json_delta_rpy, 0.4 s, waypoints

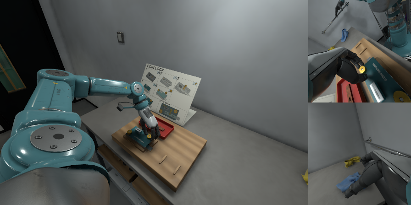R 425 -269 227, 36 77 -53, 92 -38 6, 96, tips 15 -12 123, 21 106 124, 4 106 125. L 362 447 87, -1 0 -100, -21 98 0, 28, tips 15 -25 124, 24 -68 125, 7 -69 125. Base. Head 55 34. Camera 124 73 569, 48 68 -55, 82 -58 0

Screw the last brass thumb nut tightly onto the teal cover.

{"right": {"position": {"x": 0.1, "y": -0.1, "z": -0.1}}, "left": {"position": {"x": -2.1, "y": -0.6, "z": 0.1}, "rotation": {"roll": 0.1, "pitch": -0.5, "yaw": 41.1}, "grip": 0.29, "thumb": {"thumb_x": -0.8, "thumb_y": -0.7, "thumb_z": 0.0}, "index": {"index_x": 0.1, "index_y": 0.1, "index_z": 0.0}, "middle": {"middle_x": 0.0, "middle_y": 0.6, "middle_z": 0.1}}, "head": {"pan": -0.1, "tilt": 0.0}}
